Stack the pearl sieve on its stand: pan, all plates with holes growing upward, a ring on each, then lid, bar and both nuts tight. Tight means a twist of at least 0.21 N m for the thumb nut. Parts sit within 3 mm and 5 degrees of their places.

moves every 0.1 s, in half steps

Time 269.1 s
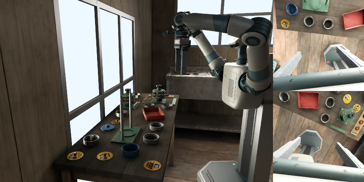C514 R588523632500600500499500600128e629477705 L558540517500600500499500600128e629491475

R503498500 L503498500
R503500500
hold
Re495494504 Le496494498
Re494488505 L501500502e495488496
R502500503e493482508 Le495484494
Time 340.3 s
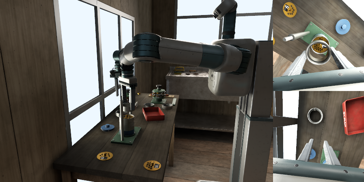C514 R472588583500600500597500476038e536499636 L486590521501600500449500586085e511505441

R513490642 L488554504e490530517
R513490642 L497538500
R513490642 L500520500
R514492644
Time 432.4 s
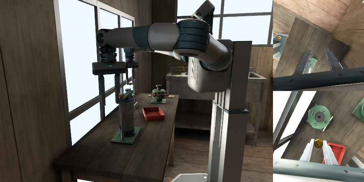C514 R486578631500600500598500520031e537507702 L472563455500600500408500460047e542498407

R508466360500466500500 L507494530501450502500
R508468360499466498500e406470413 L509494528500450500500
R506468359499468498500e408464402 L509494528500452500500
R506468359497468500500 L507494530500452500500e486482515
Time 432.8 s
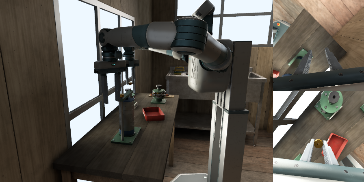C514 R487573610500600501593500536031e521501688 L472563459500600500421500438047e541496408

R507466361498468501500 L507494530500450500500
R508466360498468501500 L507494530500450500500
R507466361498468501500 L509494528500450500500
R507468361498468501500e434476377 L507494530500450500500
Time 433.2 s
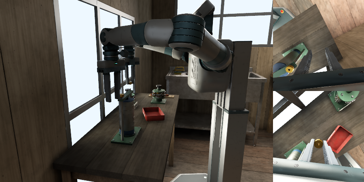C514 R488567584500600500584500555031e508496669 L473562464500600500445500417047e539494410

R507468361500466500500e442474374 L507496530500450500500
R507468361498466501500e450474371 L507496530501450502500
R507466361498466501500 L507494530501450502500
R508468362497468500500 L508494531500450500500
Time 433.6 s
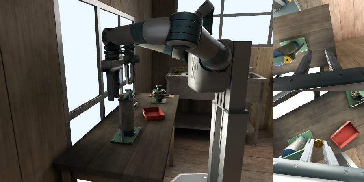C514 R488562561500600500571500570031e499491648 L474562469500600500471500404047e538492412

R508480372498470501500 L508494531500450500500
R507494388498474501500 L508494531500450500500
R506512421498482501500 L508494531500450500500
R504522452498488501500 L508494531500450500500e486484518
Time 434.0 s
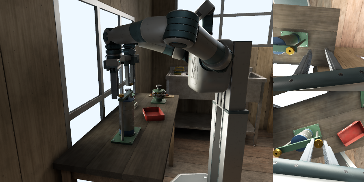C514 R489562543500600500561500579031e495491629 L475561473500600500500500400047e536490414

R505518479 L507494532500452500500
R502510496 L507494532500452500500
L507494532500450500500
L507494530500450500500
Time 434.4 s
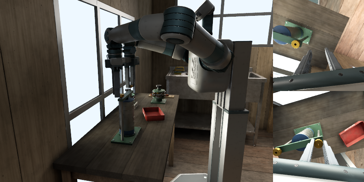C514 R489564541500600500560500580031e494492626 L476561479500600500528500404047e534488416

L507494530500450500500
R503498500 L507494530500450500500
L508494531500450500500
L508494531500450500500e488480521
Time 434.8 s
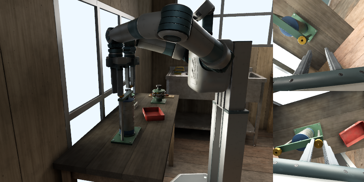C514 R489564541500600500560500580031e494492626 L476560483500600500554500416047e532486419

L508494531500450500500
L507494530500454500500
L505496521498466501500
hold
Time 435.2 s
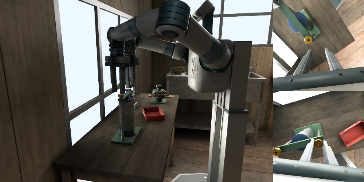C514 R489564541500600500560500580031e494492626 L477560487500600500573500432047e531482422

hold
L502498503
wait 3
R502498503
R502498506 L504496505
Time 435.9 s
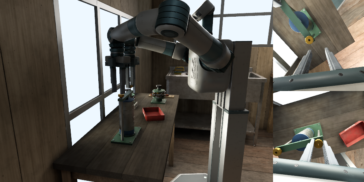C514 R489564541500600500560500580031e494492626 L477560488500600500574500433047e531482422

L503496508
hold
hold
hold
hold
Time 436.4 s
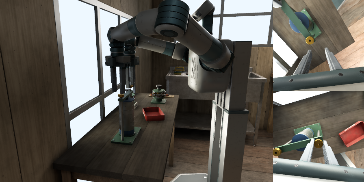C514 R489564541500600500560500580031e494492626 L477559488500600500574500433047e530482423

R504500502 L504498509500484500500
R503502500 L505498516500468500500e488488511
L506498525500456500500e487482517
R503500500 L507498530500452500500
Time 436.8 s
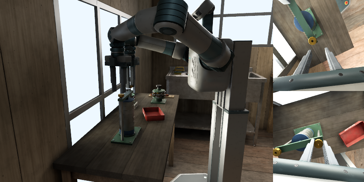C514 R489564541500600500560500580031e493492626 L477559490500600500583500444047e530480424

R504500502 L508498531500450500500
L508498531500450500500
L507498530500450500500
L507498530500450500500
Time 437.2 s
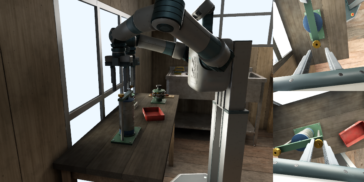C514 R490565541500600500560500580031e493492626 L478560495500600500596500473047e528477427

L507502530500452500500
L506506528500456500500
L507512522500464500500
L505514516500474500500
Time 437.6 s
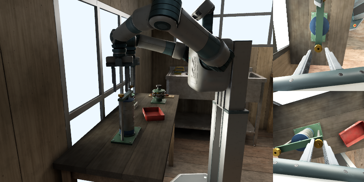C514 R490565541500600500560500580031e493492626 L479561499500600500600500495047e526476431

L504510512
hold
L502500503
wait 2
R502500503 L502502503
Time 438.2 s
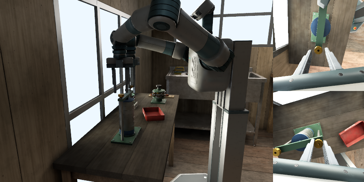C514 R490565541500600500560500580031e493492626 L479562500500600500600500501047e525476431

R502502503 L502508503
R502508503 L502518503
R501512502 L502526503
R501514502 L502528503
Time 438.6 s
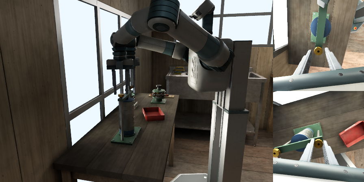C514 R490566541500600500560500580031e493493626 L479565500500600500600500501047e524477431

R501512502 L504524502
L504516502
hold
hold
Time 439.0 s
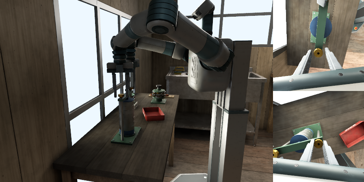C514 R489568541500600500560500580031e493494626 L479568500501600500600499501047e523479431

hold
hold
hold
R503500500500546500500 L501498502500544500460e496504501
R501500502500592500500 L501498502500590500460
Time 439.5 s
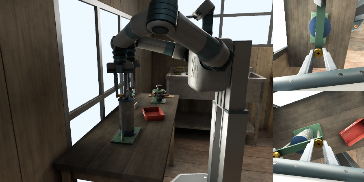C514 R489568541500600500564500577031e493494626 L479568500500600500600500496030e523479431

R501500502500628500500 L503498500500626500469
R501500502500640500500e508472497 L503498500500640500500
R501500502500642500500 L503498500500644500500
R501500502500644500500 L503498500500644500500e492526496
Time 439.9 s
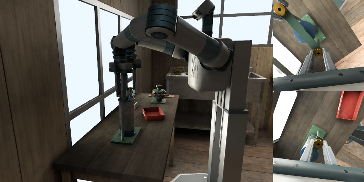C514 R490568542500600500600500502031e494489626 L479569500500600500563500422029e522483430

R501500502500644500500 L503498500500644500500
R501500502500644500500 L503498500500644500500
R501500502500644500500 L503498500500644500500e494526495
R501500502500644500500 L503498500500644500500
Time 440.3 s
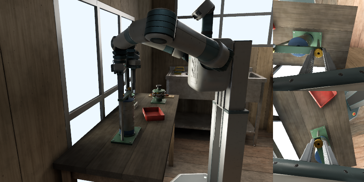C514 R490568541500600500570500428031e496484625 L479569500500600500485500401029e522487428

R501500502500646500500e513462488 L503498500500644500500
R501500502500646500500 L503496500500644500500
R501498502500644500500 L503496500500644500500e495522496
R501498502501644502500 L503496500500644500500
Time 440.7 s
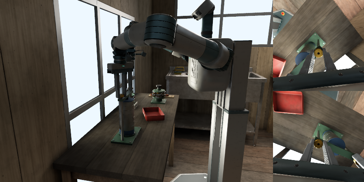C514 R490568541500600500494500400031e498477623 L479569500499600500417500444029e521491427

R501498502501644502500 L503496500499646498500
R501498502501644502500e521454477 L503496500499646498500e493520500
R501498502500644500500 L503496500499644498500
R501498502500638500500 L503496500499636498500
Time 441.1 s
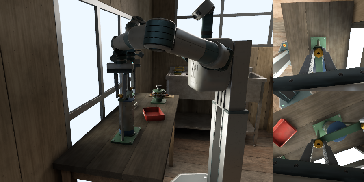C514 R490568541500600499423500437031e502469620 L479569500500600500403500523029e521494426

R501498502500600500500 L503496500499598498500
L503496500499554498500
hold
hold
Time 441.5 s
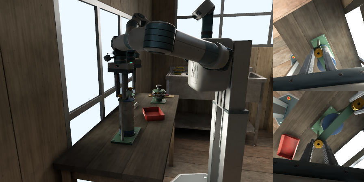C514 R490568541500600499406500465031e504465618 L479569500500600500415500553029e520497426

hold
hold
R501498502500458500510 L503496500500458500512e499488506
R501498502500414500500 L503496500500414500500
R502500503500382500500 L503496500499380498500
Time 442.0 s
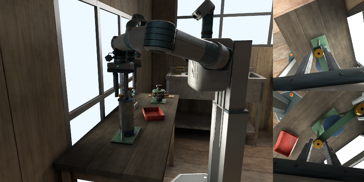C514 R490568541500600500414500448041e503467619 L479568500500600500407499537041e521495426

R502500503500370500500 L502498503499370498500e499482508
R502500503500368500500e479544515 L502498503500366500500
R502498503500366500500 L502498503500366500500
R501496502500366500500 L502496503500366500500
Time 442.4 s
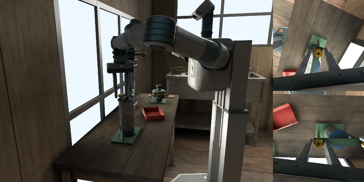C514 R489568541500600500473500404041e499474622 L479568500500600500407500463041e521492427

R503498500500366500500 L504498502500366500500e498482511
R501498502498366501500 L502498503498366501500
R502500503498366501500 L501498502498366501500
R502500503498366501500 L502498503500366500500
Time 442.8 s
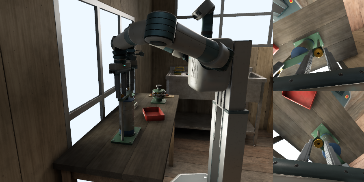C514 R489568541500600500547500412041e497481624 L479568500500600500459500409041e522489428

R502498503500366500500e488536507 L503498500500366500500e502480509
R503498500500366500500 L503498500500366500500
R503498500500366500500 L503498500500364500500
R504500502500366500500 L502498503498364501500e501476512
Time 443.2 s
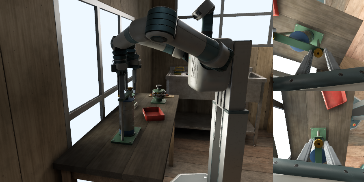C514 R489568541500600500595500470041e495487625 L479569500500600500534500406041e522485429

R502498503500372500500 L502498503498372501500
R502498503500408500500 L502496503498408501500
L502496503500450500500
R503498500500480500500
